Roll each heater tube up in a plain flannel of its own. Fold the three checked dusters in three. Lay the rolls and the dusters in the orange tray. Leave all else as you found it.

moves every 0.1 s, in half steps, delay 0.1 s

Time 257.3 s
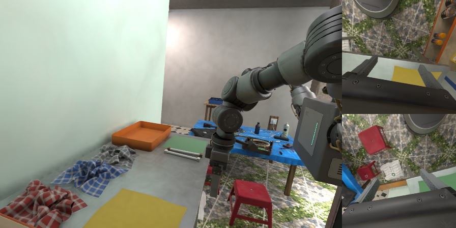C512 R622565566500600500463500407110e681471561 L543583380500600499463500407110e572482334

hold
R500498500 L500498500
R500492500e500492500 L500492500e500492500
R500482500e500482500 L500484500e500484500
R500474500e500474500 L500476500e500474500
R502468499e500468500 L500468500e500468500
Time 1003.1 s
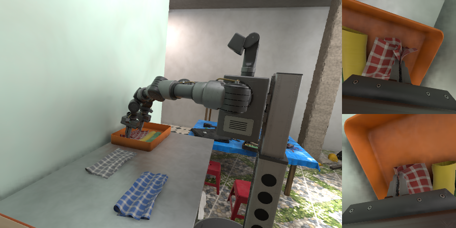C512 R449607577480598506594521472004e523522565 L435607533480598506407479528004e487520482

R495500503501500506500 L495502503503500505500
R492500502503500505516 L495500503503500505507
R490498502503500505500 L492498502503500505500
R492498502501500506507 L490498502503500505507
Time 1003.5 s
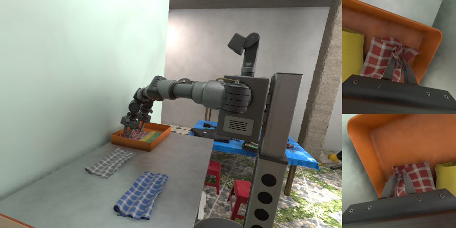C512 R447607577476597508593525472024e524521567 L434607533476597507407475528024e486519481

R491498504501500506500 L491498504501500506500
R491498504503500505507 L493498503501500506507
R492498502503500505500 L493496503503500505500
R493496499503500505500 L491496500503500505500
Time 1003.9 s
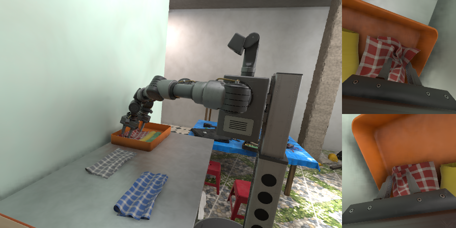C512 R445606578472595509591530472038e525521569 L432606534472596509409470528038e485519480

R494492501501500506500 L496494500503500505500
R496490502500500504500 L496492502501500506500
R499488503502500504500 L499488503500500504500
R499486498502500504500 L499484503502500504500
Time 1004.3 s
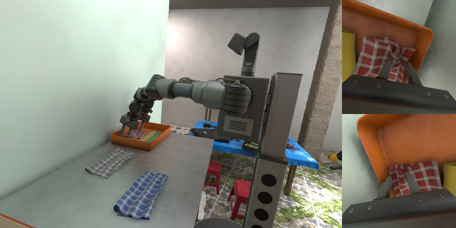C512 R444605578468594510590533473038e525519572 L431605534468594509410467528038e484517479

R498482501503500505500 L497480499502500504500
R500480500501500506500 L497480499503500505500
R500476500 L502478499
R502472499502500504500 L502474499502500504500
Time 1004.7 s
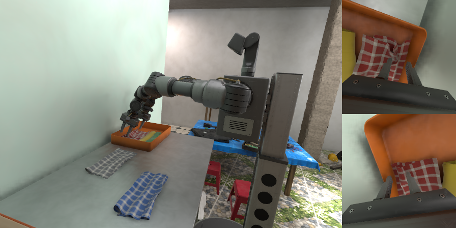C512 R444601578465593511589536473038e527517575 L430601534465593511411464527038e483515477

R504470498502500504500 L504468498500500504500
R504468498502500504500 L505468497500500504500
R504466500500500504500 L506466499502500504500
R506470499500500504500 L504470498502500504500
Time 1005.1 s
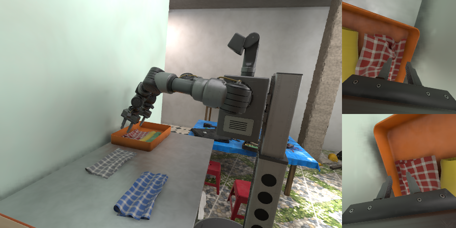C512 R445595578463592512588539473038e528512578 L431595534463592511412461527038e482509475

R504476498 L502476499
R502484499 L504484498
R502492499
L500498500
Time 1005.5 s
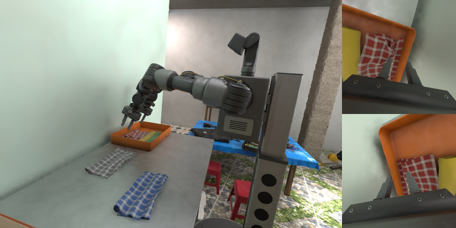C512 R445590578461591512587540473038e530508582 L432590534461591512412460527038e481505473

hold
hold
L505502496500500500494
L509502491499500498500
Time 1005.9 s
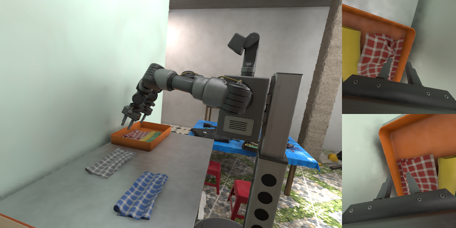C512 R446590578461591511587540473038e530508582 L432590534461592512412460527038e481505473

L516504486499500494493
L521508484498500492500
L524510480498500490493
L526512479495500489500
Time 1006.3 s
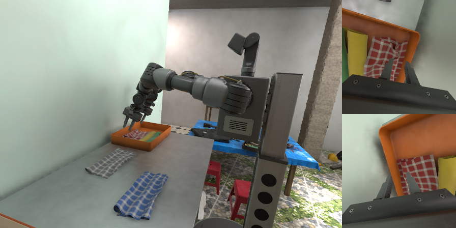C512 R445590578461591511587540473038e530508582 L436592530466594511411465527024e479505469

L524514480496500491493
L521514484498500492500
L516518486498500492496
L515522489497500493500
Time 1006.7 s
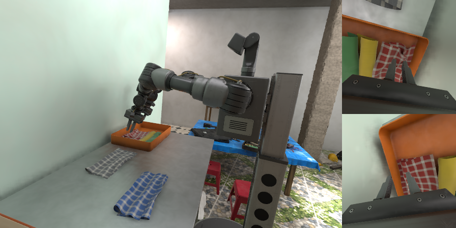C512 R446590578461591511587540473038e530508582 L441595527472596509408471528013e477506467

L514526491497500495500
L512528492497500495500
L508528494
L505524496501500497500
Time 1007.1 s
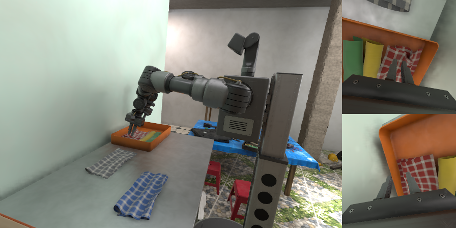C512 R445590578461591511587540473038e530508582 L443601525476597507407475528013e477509467

L496520500
L486514502502500504500
L478512506501500506500
L476510509502500508500
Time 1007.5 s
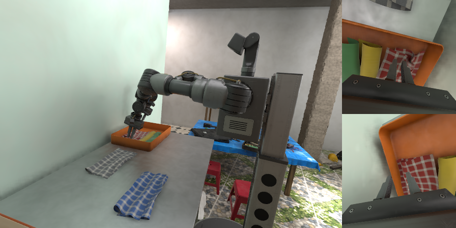C512 R445590578461591511587540473038e530508582 L440604526474596508408473528013e477512468

L476508509502500510500
L477506508502500510500
L477506508504500509500
L479506507504500509500
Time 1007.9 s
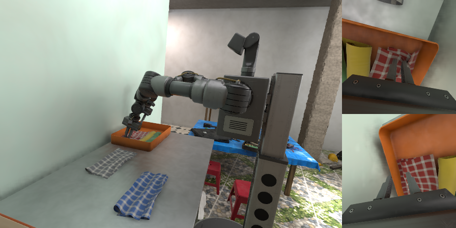C512 R445590578461591511587540473038e530508582 L436606527469595509410467528013e478514469

L479506507502500510500
L480504509502500510500
L480504509502500510500
L479502507503500507500
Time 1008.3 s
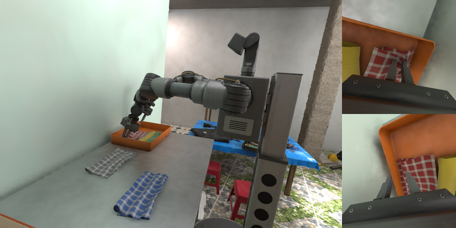C512 R445590578461591511587540473038e530508582 L431607529461592511412460527013e478517470

L481502507503500507500
L483502506502500508500
L487502506501500506500
L492500506502500504500
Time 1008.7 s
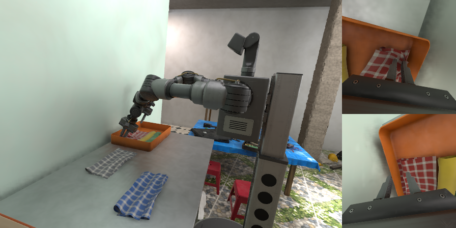C512 R445590578461591512587540473038e530508582 L427608531457589513414455526013e479519471

L497490504
L502480499500500500500e495492494
L504470500499500498500e494486492
L507466501498500496500
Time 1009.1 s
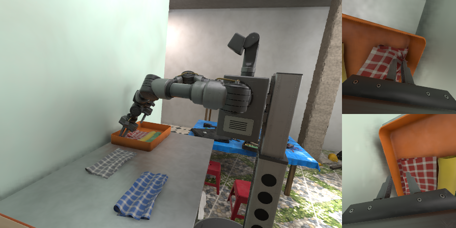C512 R445590578461591511587540473038e530508582 L427604531457589513415455526013e478517470

L512460501498500496500
L515458500500500496500
L517456499499500494500
L519456498497500495500
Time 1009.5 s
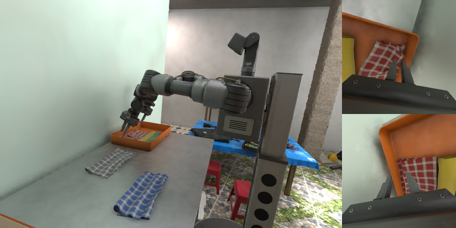C512 R446590578461591511587540473038e530508582 L430597531459591513413458526013e478513469

L522458499497500495500
L520462500497500495500
L515470500
L513480499498500496500
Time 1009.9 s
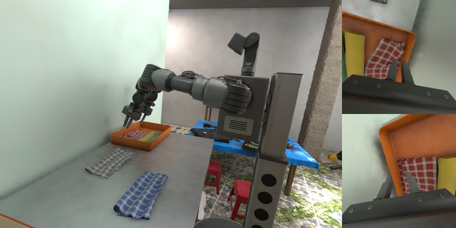C512 R446590578461591511587540473038e530508582 L434587531463592511412461527013e478505469

hold
hold
L500500500
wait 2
L499506498499500498500
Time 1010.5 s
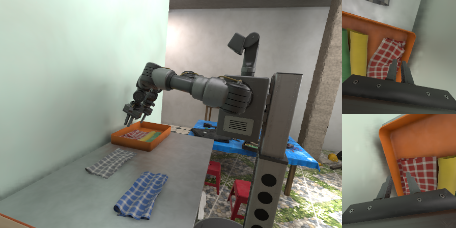C512 R445590578461591511587540473038e530508582 L435586531464593511411463527013e478504469

L498514496500500496500
L498524492499500494500
L496532486498500492500
L494538487496500491500
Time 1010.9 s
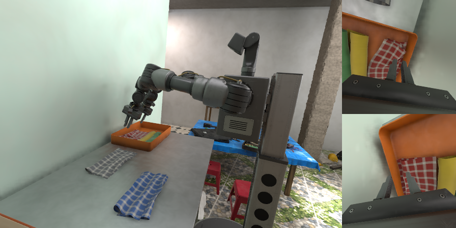C512 R445590578461591511587540473038e530508582 L435590530467594510410466527013e478508468

L495540489496500491500
L498538490498500490500
L498534490498500492500
L499532494499500494500
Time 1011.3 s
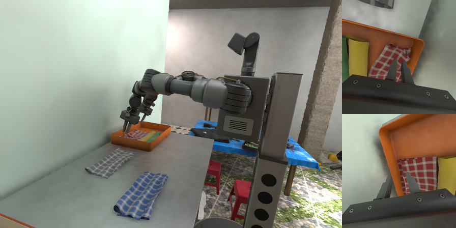C512 R446590578461591511587540473038e530508582 L433598527474596508408473528013e478514470

L499528498498500496500
L499526498
L499524498499500498500
L499522498
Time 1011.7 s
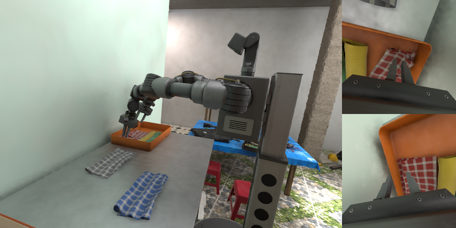C512 R446590578461591511587540473038e530508582 L433604527477597507407476528013e480518472

L500518500499500498500
L500514500499500498500
L502512499499500498500
L502512499499500498500
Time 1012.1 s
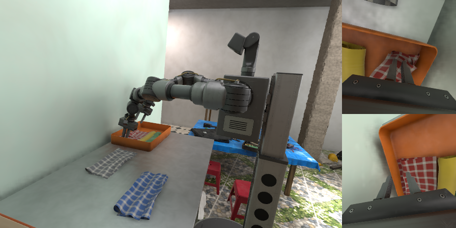C512 R445590578461591511587540473038e530508582 L433608526478597506407477528013e481521474

L502510499499500498500
L500508500
L500506500499500498500
L504502498
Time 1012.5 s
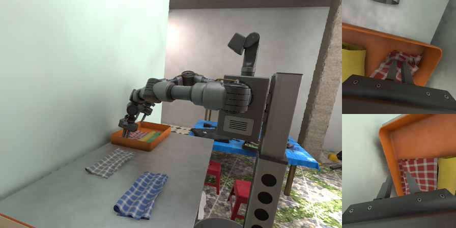C512 R445590578461591511587540473038e530508582 L433610526479598506407479529013e482522475

L507502497
L509502496
L513500494
L516502492501500497500e486486484
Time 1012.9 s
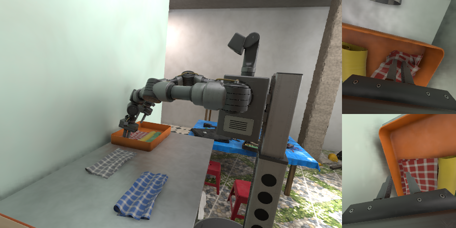C512 R446590578461591511587540473038e530508582 L435610526480598506406479529013e480521473

L520502491e484486481
L522502490
L522502490
L520502491
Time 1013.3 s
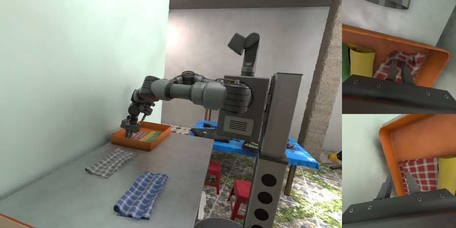C512 R446590578461591511587540473038e530508582 L439610524481598506406480528013e477519469

L520500491499500498500
L518502492
L515502493
L511502495
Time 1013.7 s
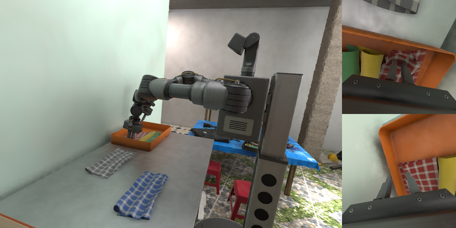C512 R446590578461591511587540473038e530508582 L443610522481598506406481529013e476518466

L507500497
L504496498
L502490499
L500484500
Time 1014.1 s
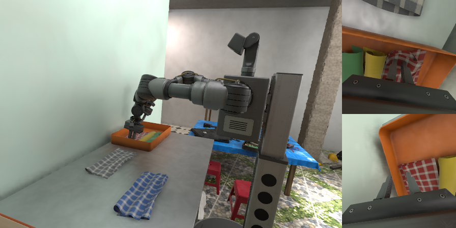C512 R445590578461591511587540473038e530508582 L444610522482598506406481529013e475517465

L500476500
L501470502
L502466504
L504460505501500502500
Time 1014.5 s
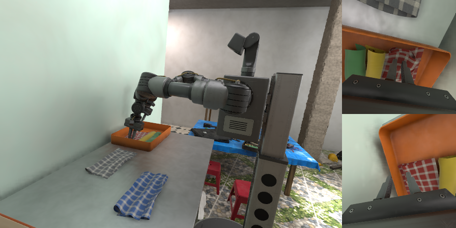C512 R445590578461591511587540473038e530508582 L444604522482598506406481529013e475513464

L505454506502500504500
L503450507500500504500
L505452506500500504500
L507454510502500504500
